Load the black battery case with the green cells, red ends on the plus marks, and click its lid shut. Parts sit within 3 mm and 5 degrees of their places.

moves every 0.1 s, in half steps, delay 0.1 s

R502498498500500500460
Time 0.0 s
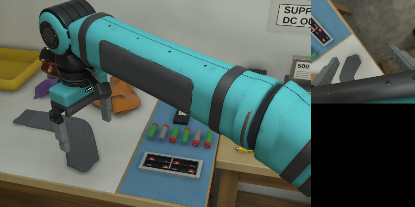C534 R463618396500600500442500419110

R505498506500504500460
R512500519500510500460
R522508542500522500460
R534518565500534500462
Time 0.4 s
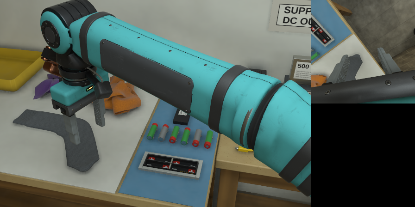C534 R464618399500600500438500422041

R542530587500544500500
R549540600500550500500
R552548606500554500500
R554556608502556500500
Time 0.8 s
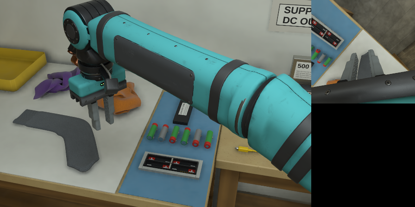C534 R471624414500600499419499441024

R554564608502556500500
R554570608502556500500
R554576608502556500500
R552582608502556498500
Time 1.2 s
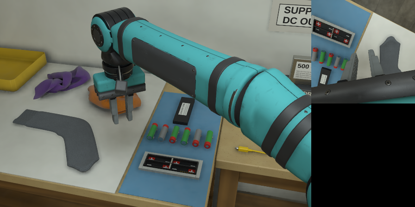C534 R479634430499600500406499466024

R554588608502556498500
R552592608500556498500
R551594604502554500500
R549592600502552500500
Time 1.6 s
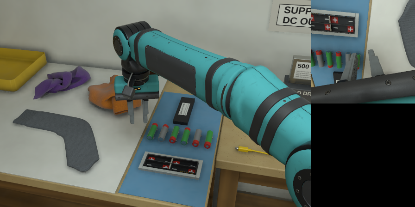C534 R489651450500600499400500502024

R542580585502544500500
R532560565502534500500
R519538538502520500500
R512516517502510500500
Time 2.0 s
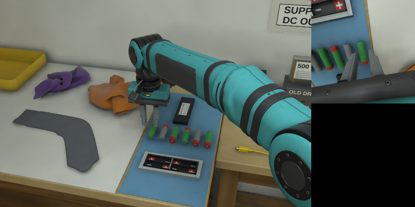C534 R494662462500600500403500523024

R504504504
hold
hold
hold
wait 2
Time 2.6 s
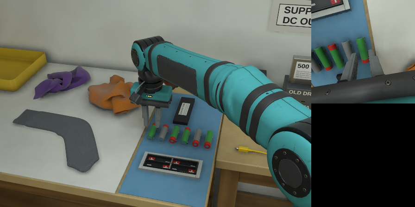C534 R495664464500600500403500525024

R500496496
R500494496
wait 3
R502500496
R502512498
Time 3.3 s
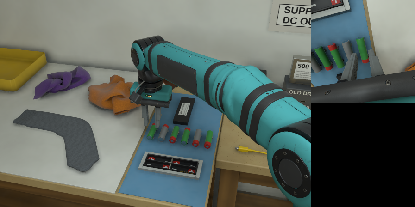C534 R495663463500600500403500525024

R502526498
R502530498
R500526498
R500514498
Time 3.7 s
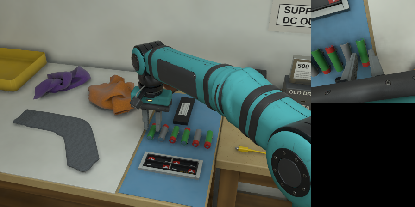C534 R495668463500600500403500525024

R500508498
hold
R502500496500500498476
hold
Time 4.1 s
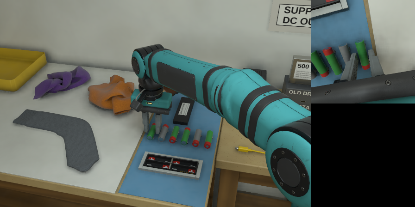C534 R495670464500600500403500525018

hold
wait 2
R500494498
R500488498
R500476498
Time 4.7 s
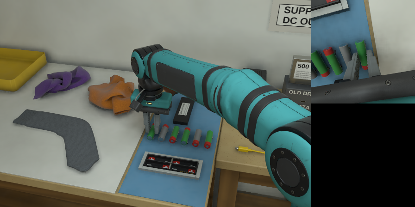C534 R495670463501600500403501525017

R502462496500498502500
R503454488500486502500
R504452478500470500500
R506464457500442500500
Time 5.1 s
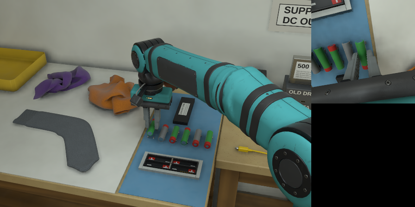C534 R496663462500600500402500519017

R509476441500418500500
R512488427500396500500
R515492418500386500500
R515496416500380500500
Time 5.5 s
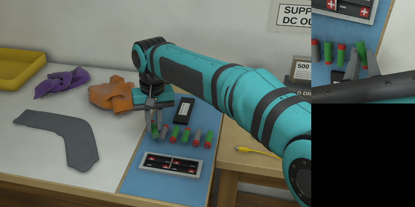C534 R497661452501600500406500467017

R515498414500380502500
R513500419500384502500
R513506423498392500500
R510512437498412500500
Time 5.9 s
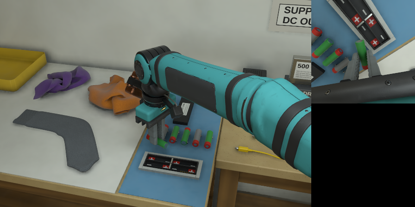C534 R499661440500600500441500419017

R508518453498436500500
R504512474500462500500
hold
hold
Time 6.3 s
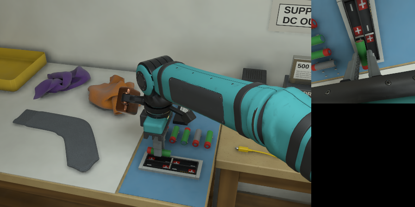C534 R500664433500600500474500404017

hold
R502498498
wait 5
R500506498500500502500
R500516498
R500522498
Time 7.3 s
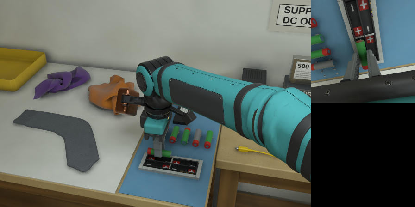C534 R500664433500600500475500403017

R500520498
R502516498
R502512496
hold
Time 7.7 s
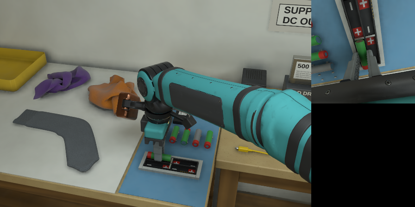C534 R500668433500600500475500403017

hold
R500498498
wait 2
R500498498500500500510
R500498498500500500507
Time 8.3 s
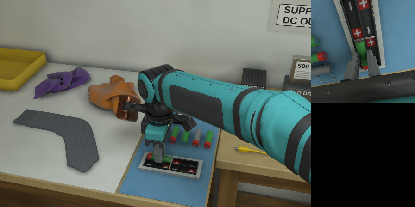C534 R500669433500600500475500403017

hold
hold
R502490498
R502480498
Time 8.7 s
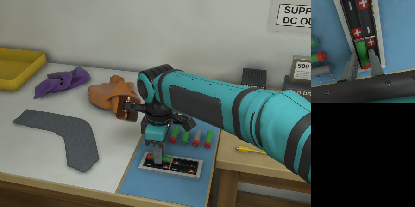C534 R500669433500600500475500403025

R502466502500506500500
R505456510500520500500
R510458523500544500500
R520470540500572500500
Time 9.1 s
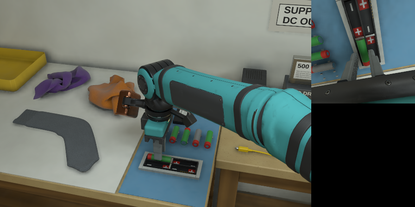C534 R500665433500600500472500404024

R525482554500594500500
R530492564500610500500
R530494568500618498500
R532498569500622498500
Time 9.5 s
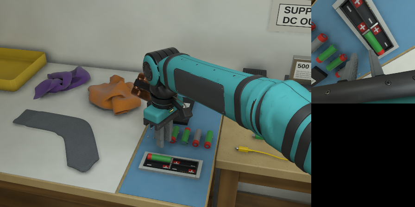C534 R504661442499600499431499428024

R530500568500620498500
R530502564502614498500
R525506554502600498500
R520512542502576498500
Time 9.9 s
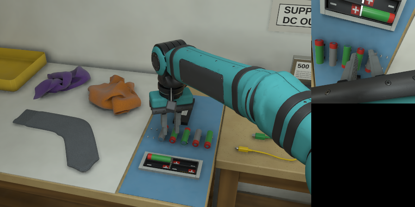C534 R509662453499600499401499488024

R514512527500550500500
R507508511
R502500502500510500500
R500498498
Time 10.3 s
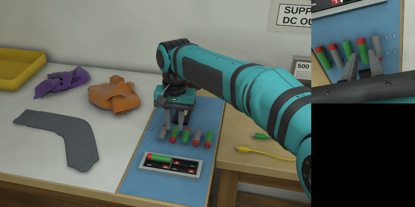C534 R512664459500600499403500524024

hold
hold
R502510498
R502522498
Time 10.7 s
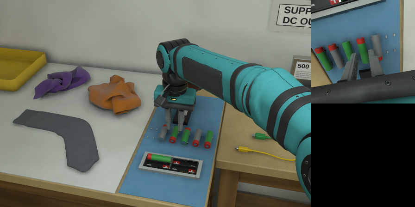C534 R512664459500600500403500525024

R502530498
R500526498
R500516498
hold
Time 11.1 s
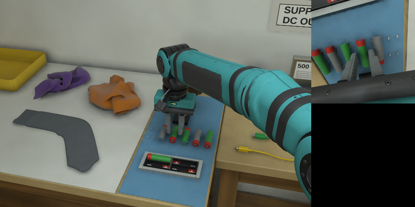C534 R512668459500600499403500525024

R500502498
R500500498502500500476
hold
hold
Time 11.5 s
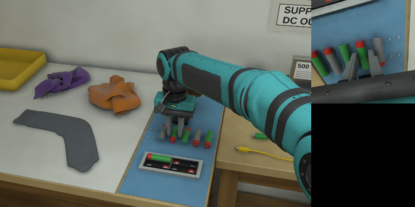C534 R512670459500600500403500525018

hold
R502496498
R502494498
R502488498
R500474496
R500462496500498500500
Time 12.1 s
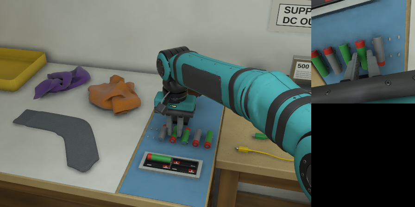C534 R512669459500600500403500525017

R497454486500486498500
R494454474499470494500
R486464453499442490500
R478476436501416486500
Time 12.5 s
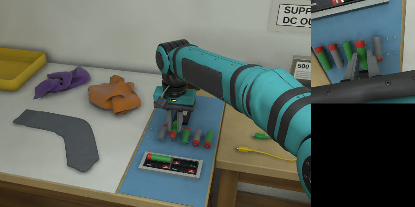C534 R511663458501600500402501519017

R473488422503396484500
R470494414504386482500
R468494412508382481500
R466496413511380483500
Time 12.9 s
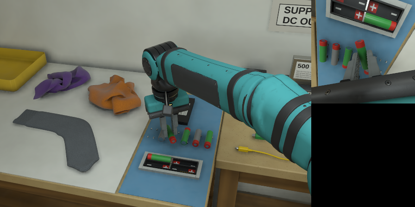C534 R507661447509599504406510467017

R467500417513382487500
R467506423513390491500
R472514436512412495500
R480518454510436497500
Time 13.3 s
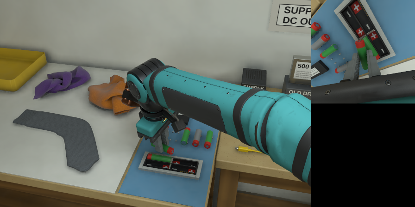C534 R501661432510597520455522413017

R490514473506464499500
hold
R500500496500496500500
R500498498
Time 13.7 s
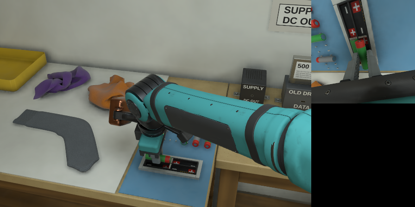C534 R499664428506597525475526407017

hold
hold
R500506498
R500514498
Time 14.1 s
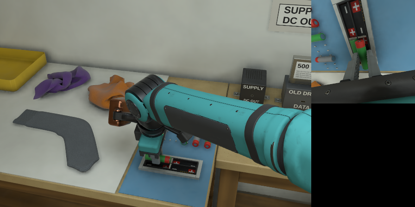C534 R499664428507597525476526406017

R498520498
R500518498
R500512498
R502508498
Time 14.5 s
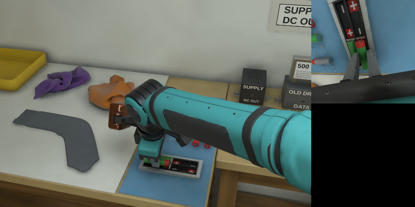C534 R499667428507597525475526406017

hold
hold
hold
R500498498500500500510
R500498498500500500507
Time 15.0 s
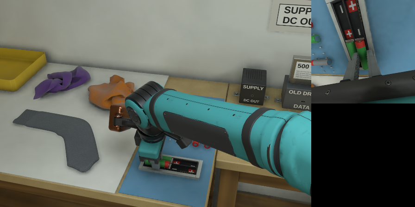C534 R499668428506597525475526407017

hold
hold
R502496498
R502486498
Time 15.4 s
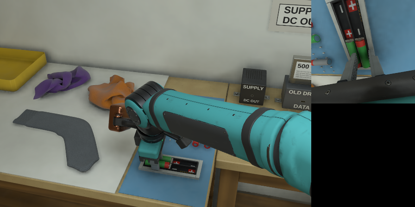C534 R499668428507597525475526406024

R504474500500502500500
R512462505498514500500
R527460516496530502500
R551468532492558505500
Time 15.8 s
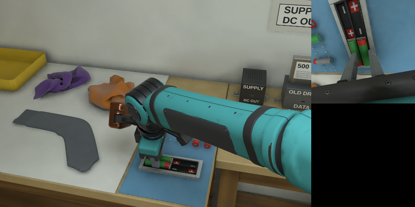C534 R499665428507597524474525407024

R574480546489582507500
R591490556487604509500
R600496561485616511500
R602498565487622515500
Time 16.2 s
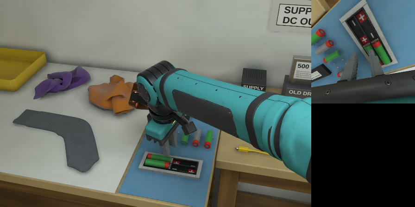C534 R509661434511598515438519423024

R602498565491622517500
R596500566495618516500
R590504562497610516500
R571512552499588514500
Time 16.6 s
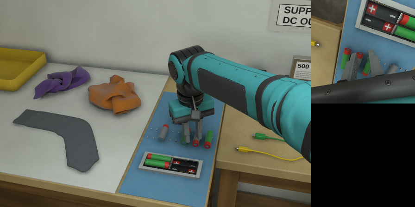C534 R526661445507600502402507480024

R554516537501564510500
R530510519502536504500
hold
hold
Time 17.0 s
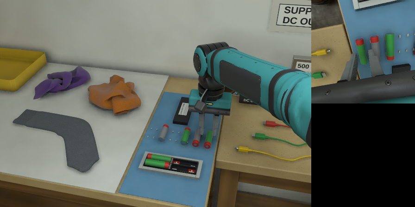C534 R536664453500600500403500524024

hold
R500498498500500500500
hold
R500504498
R502516496
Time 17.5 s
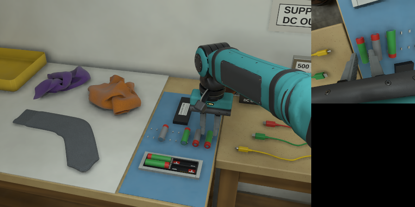C534 R536664453500600500403500525024

R502526496
R502528496
R500520498
R500512498
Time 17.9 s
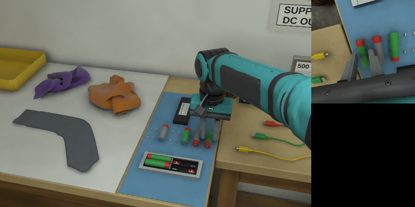C534 R536669453500600500403500525024

hold
hold
R500498498500500500476
hold
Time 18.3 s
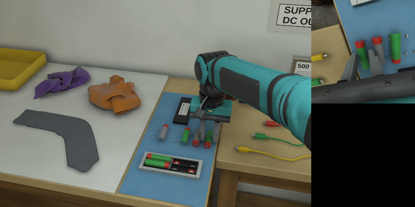C534 R536670453500600500403500525018

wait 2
R500496498
R500492498
R500482498
R502470496
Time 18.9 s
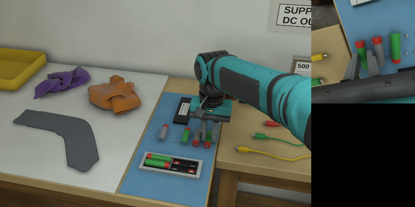C534 R536669453500600500403500525017

R497458492502492502500
R492452483502480500500
R481458468500456500500
R468470451500430500500
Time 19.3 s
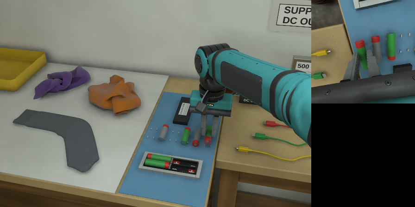C534 R536663452500600500402500519017

R456484434500406500500
R449492424500390502500
R447496418500382502500
R446496416500378502500
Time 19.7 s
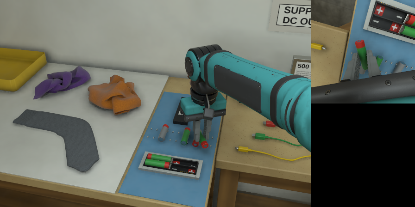C534 R527661440500600500409500459017

R447500418500380500500
R447502420500384500500
R454510432498402500500
R465516447498424502500
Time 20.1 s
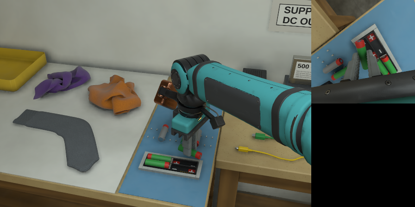C534 R519662427501600501454501411017

R479516466498450502500
R490510481
hold
R500498496
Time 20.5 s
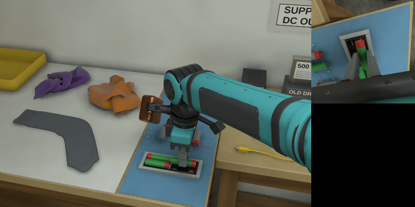C534 R516664423500600500474500403017

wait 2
R500506498
R500514498
R500520498
R500520498
